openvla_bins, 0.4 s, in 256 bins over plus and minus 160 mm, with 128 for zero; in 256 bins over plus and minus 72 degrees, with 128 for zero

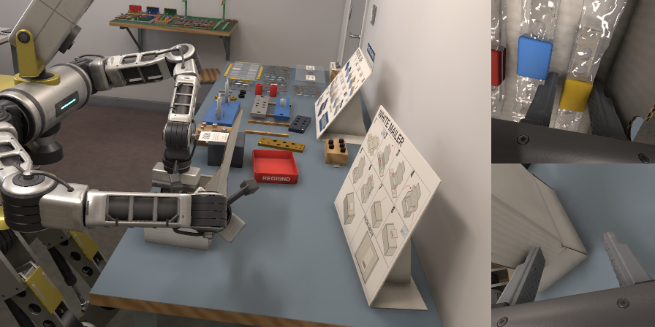R -51 112 1042, 5 15 99, 77 62 -14, 65. L -178 121 1272, -9 90 43, -98 -14 10, 32. Base. Camera 677, 7 -90 -43

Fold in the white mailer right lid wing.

126 101 156 146 122 120 154 128 128 128 128 128 128 77 128 128 128
